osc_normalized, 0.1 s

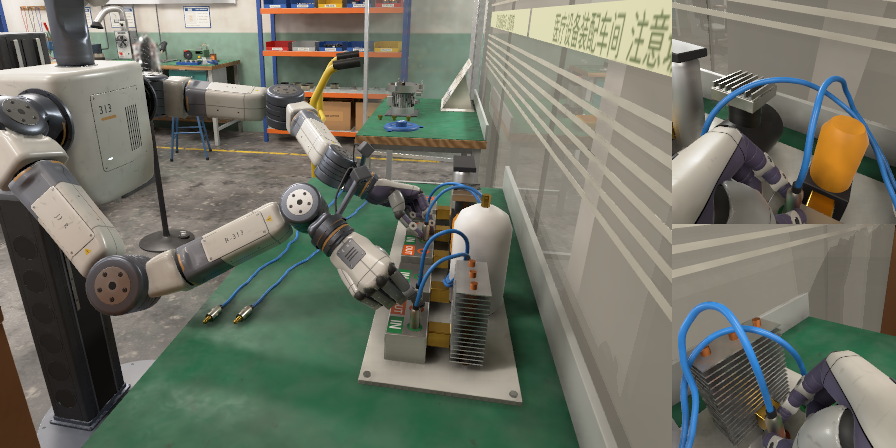R 778 -258 877, 68 22 -70, 40 -91 12, 4, tips 17 34 124, 16 60 126, 7 45 63, -10 43 56, -22 42 50. L 777 7 876, 54 -46 -70, -73 -68 -11, 4, tips 17 -34 124, 16 -61 127, 7 -45 62, -10 -43 55, -22 -42 51. Base. Camera 808 -936 1278, -20 90 -38, 98 22 0

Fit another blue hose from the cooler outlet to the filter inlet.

[0.002, -0.003, 0.023, 0.009, 0.003, -0.014, 0.85, 0.000, 0.000, 0.000, 0.000, 0.000, 0.000, 0.000, 0.000, 0.000, 0.000, 0.000, 0.000, 0.000, 0.000, 0.000, 0.000, 0.001, 0.023, -0.001, 0.003, 0.010, 0.81, -0.003, 0.013, 0.001, -0.003, -0.009, -0.002, 0.000, 0.003, 0.011, 0.000, 0.007, 0.013, -0.001, 0.006, 0.010, 0.000, 0.000, 0.000]
